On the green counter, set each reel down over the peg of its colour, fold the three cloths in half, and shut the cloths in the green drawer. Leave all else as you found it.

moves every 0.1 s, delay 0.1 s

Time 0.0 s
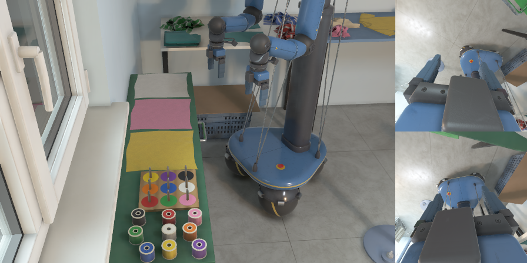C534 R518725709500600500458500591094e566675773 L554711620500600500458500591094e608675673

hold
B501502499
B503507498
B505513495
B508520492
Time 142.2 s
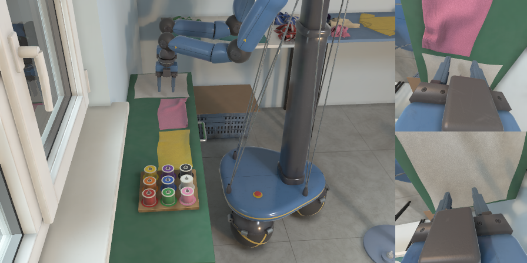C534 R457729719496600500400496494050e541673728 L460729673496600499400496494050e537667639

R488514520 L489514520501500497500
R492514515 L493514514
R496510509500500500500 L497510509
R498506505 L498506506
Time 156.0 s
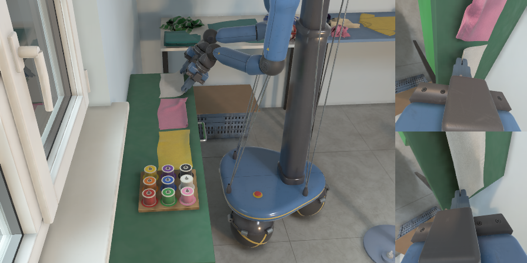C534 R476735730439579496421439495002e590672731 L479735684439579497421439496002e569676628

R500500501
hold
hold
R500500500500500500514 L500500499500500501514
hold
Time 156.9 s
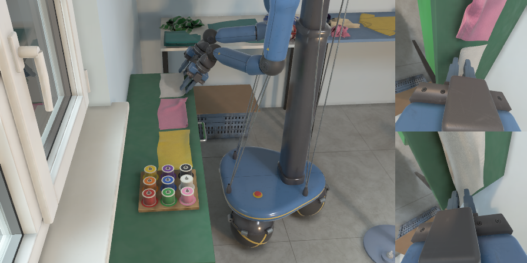C534 R476735730439579496421439495016e590672731 L479735684439579497421439496016e569676628

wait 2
R504497500 L503497500
R507493500500500500503 L506494500
R511488500500500498500 L510489500500500499500
R513484499500500496507 L512486499500500497506
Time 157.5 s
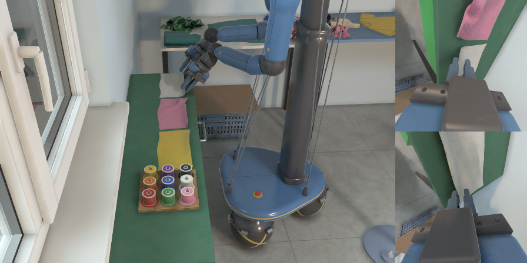C534 R478733730439579496421439495017e592671731 L481733684439579497421439496016e570676627

R508482496500500493500 L511483496500500494500
R500483492501500490504 L508483493500500491508
R490488489501500489500 L502487487500500490500
R482493485501500488503 L497491481501500489503
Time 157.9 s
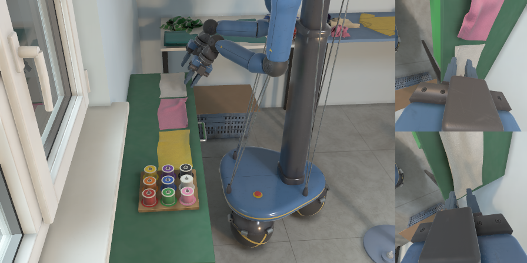C534 R481725727449586497414449495027e592672732 L485726681447585497415447496024e571676625

R478495484501500488500 L496493478501499489500
R478495483500500488503 L495494477500499490500
R479495483500500488500 L496495477500500490500
R480495484501500489500 L496494478501500490504
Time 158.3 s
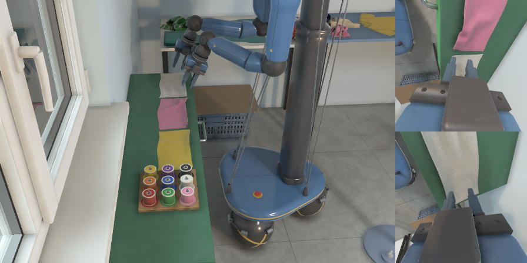C534 R471723720465594498406465494033e573675732 L483723672462592498408462495026e570676625

R483495487501500491500 L496495481500500492500
R487496490500500493503 L497496485500500494500
R491498493500500495500 L498497490500500495500
R495498496500500497500 L499498494
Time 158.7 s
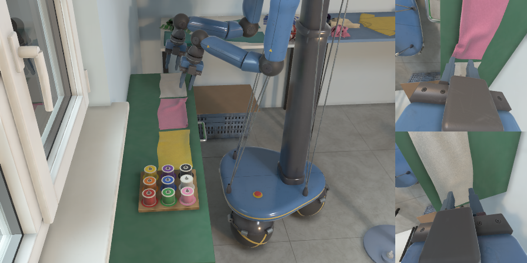C534 R464721715478598499403478494036e556675730 L482721664473596499404473495030e568676626

R498499498
hold
hold
L500500500500500499500
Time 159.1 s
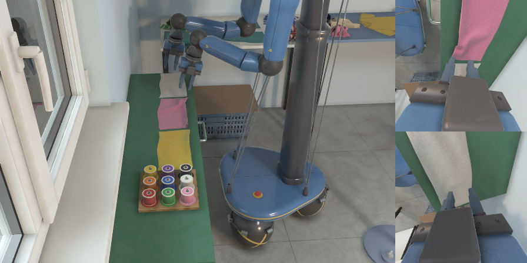C534 R463721714480598499402480494036e553675729 L482721663474597499404474495030e567676627

hold
hold
hold
B497505500
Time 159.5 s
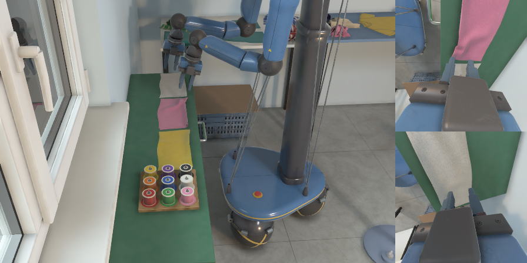C534 R463721714480598499402480494036e553675729 L482721663475597499403475495030e567676627

B491513499
B485523499
B480531498
B477536498
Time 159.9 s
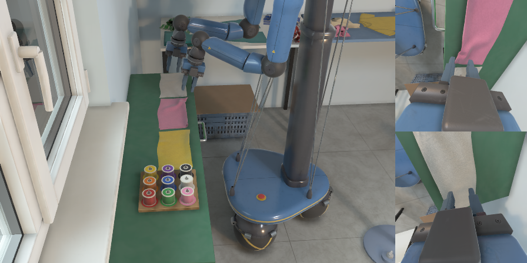C534 R469722707480598498402480495036e560675721 L488721655475597499403475495030e573676618

B475538498
B475538498
B477535498
B481530498
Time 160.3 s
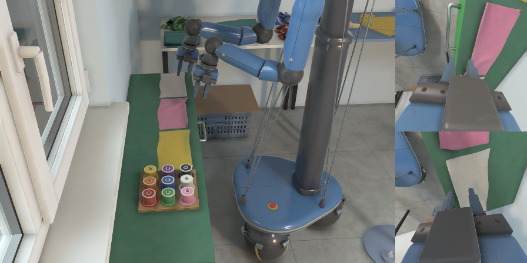C534 R482721691479598499402479495036e572675705 L500721639475597499403475496030e585676603

B486523499
B491514499
B496505500
hold
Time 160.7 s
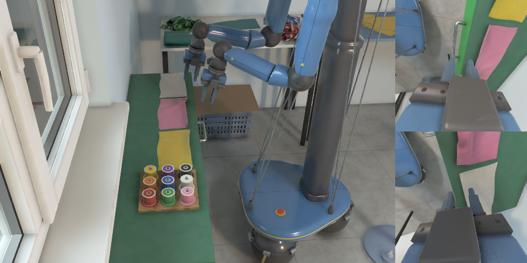C534 R488721684479598499402479495036e577675699 L506721632475597500403475496030e589676596

hold
hold
hold
hold
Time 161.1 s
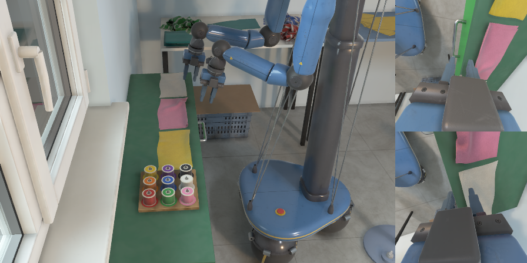C534 R487721685480598499402480495036e577675699 L505721634475597499403475496030e589676596

hold
hold
hold
hold
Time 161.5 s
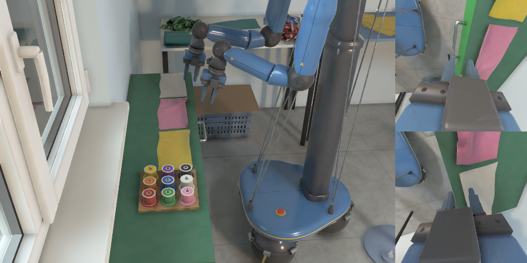C534 R487721685480598499402479495036e577675699 L505721633475597499403475496030e589676596

hold
L500502499
Re499505500 L500505500e500506500
R500499500e498511500 L500509500e500511500
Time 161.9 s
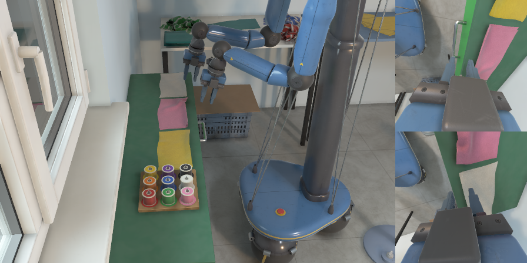C534 R487721685480598499402479495036e577675699 L505722633475597499403475496030e589676596

Re497514500 L500512500e500514500
Re497515499 L500514500e500515500
R500499500e496517499 L500517500e500518500
Re495518499 L501519500e500519500
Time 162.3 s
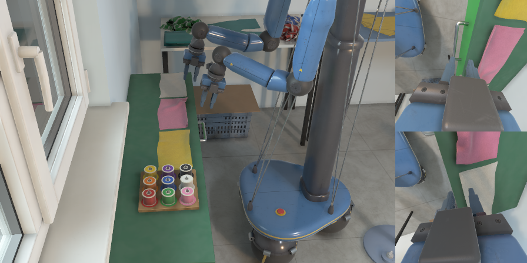C534 R487721685479598499402479495036e576681698 L505728633475597499403475496030e589681596

Re494519499 L500519500e500520500
Re494518499 L500518500e500519500
Re494517499 L500517500e500518500
R500500500e494515499 L500515500e500516500
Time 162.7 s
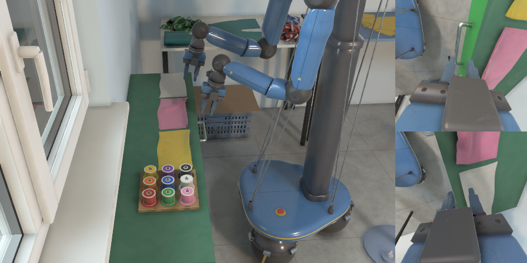C534 R487721685479598499402479495036e574689698 L505736633475597499403475496030e589690596

Re495513499 L500513500e500514500
R500500500e496510499 L500510500e500511500
Re497506500 L500507500e500507500
hold
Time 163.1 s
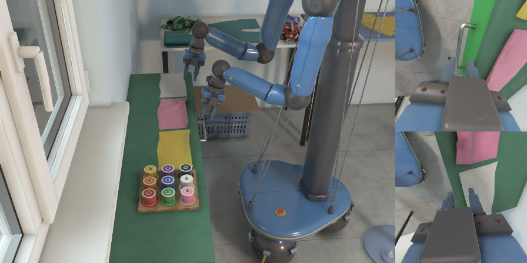C534 R487721685479598499402479495036e571695698 L505742633475597499403475496030e589697596

hold
hold
hold
L500503500
L500507499
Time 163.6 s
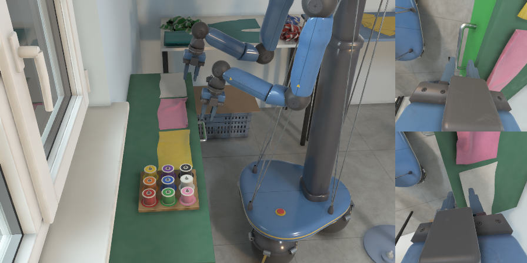C534 R487721685480598499402479495036e571695698 L505742633475597499403475496030e589697596

L500511499
L499515499500499501500
L498518498
L498521498
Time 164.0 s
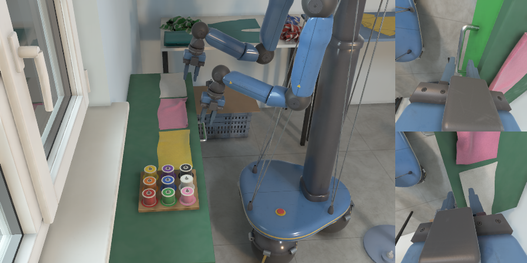C534 R487721685480598499402480495036e571695698 L505748633474597499403474495030e590697596

L497521499
L497520499
L498517499
L498513500
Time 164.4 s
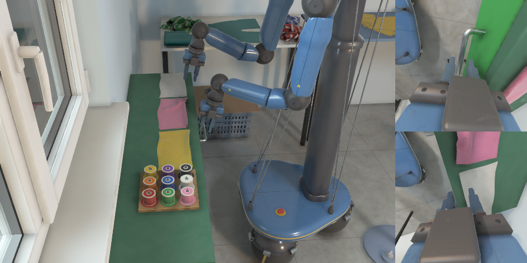C534 R487721685480598499402480495036e571695698 L503757632474597499403474495030e589697596

L498509500
L499505500
L500502500
hold
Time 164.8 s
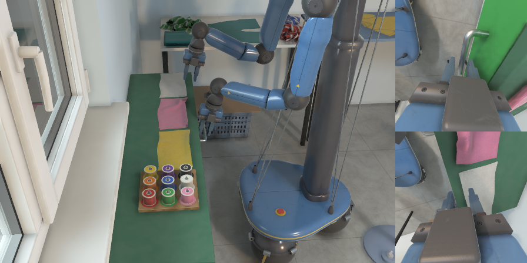C534 R487721685480598499402480495036e571695698 L503761632474597499404474495030e589697596

hold
L500500500499500500495
hold
hold
L500499500500500500495
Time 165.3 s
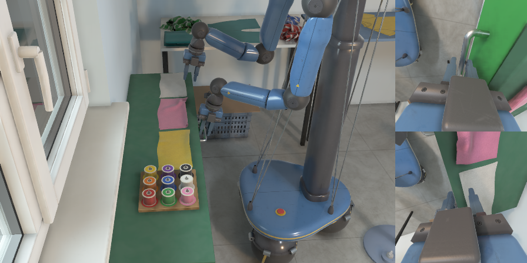C534 R487721685480598499402480495036e571695698 L503761632474597498404474495025e588697596

hold
L500500500501500500495
hold
L500500500500500500495
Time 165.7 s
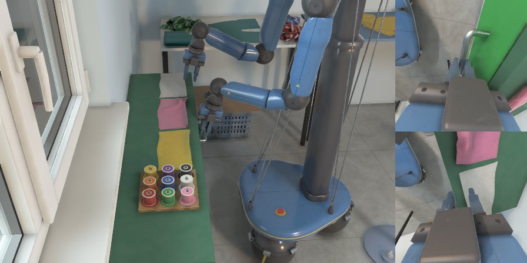C534 R487721685480598499402479495036e571695698 L503761632474597499404474495015e589697596

hold
L502500500499500500496
hold
hold
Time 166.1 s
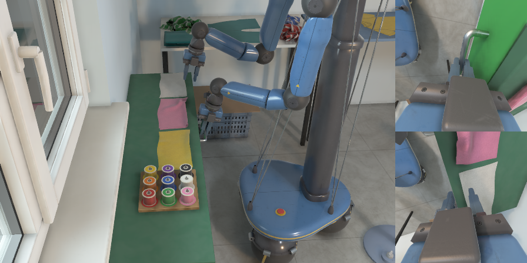C534 R487721685480598499402480495036e571695698 L502761632474596499404474494012e589697596

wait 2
L503500500500501499500
L505500500
L507500500
L509500501
L511500501500501498500
L513500501
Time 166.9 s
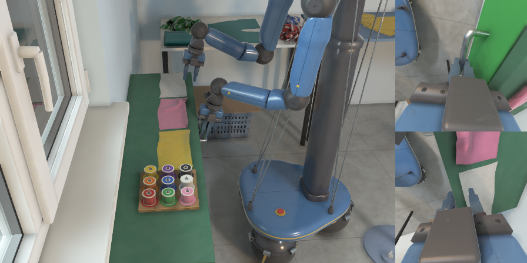C534 R487721685480598499402480495036e571695698 L503761632473596498404473493012e589697596

L514500501500501497500
L516500501
L516500501
L515500501500501497500
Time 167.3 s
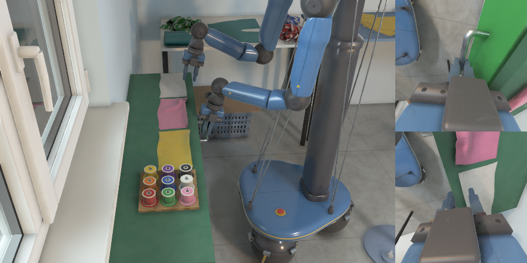C534 R486721685480598499402480495036e571695698 L504761632474597499404474493012e590697595

L512500501
L509500501500501498500
L505500500
hold
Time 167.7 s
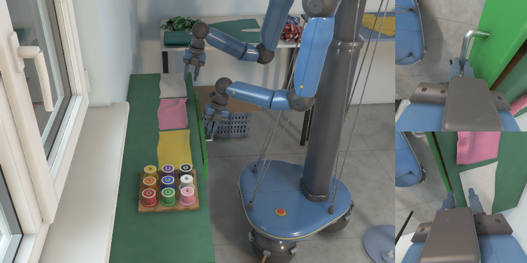C534 R487721685479598499402479495036e572695698 L510761633476597499403476493012e593697594

hold
hold
L503500500499501499500
L506500500
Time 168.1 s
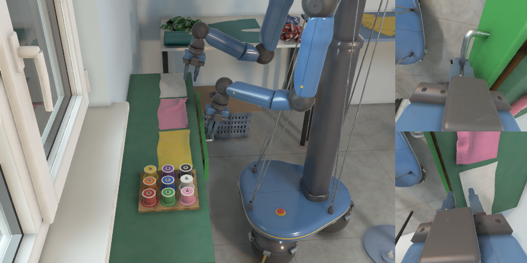C534 R487721685480598499402480495036e571695698 L510761633477597499403477493012e593697594

L510500501
L513500501499501498500
L516500501
L518500501500501498500
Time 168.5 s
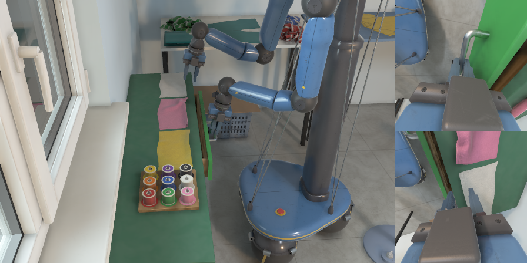C534 R487721685480598499402480495036e571695698 L514761633478598499403478493012e595697593

L519500501500501497500
L518500501
L518501501499501498500
L518501501499501498500
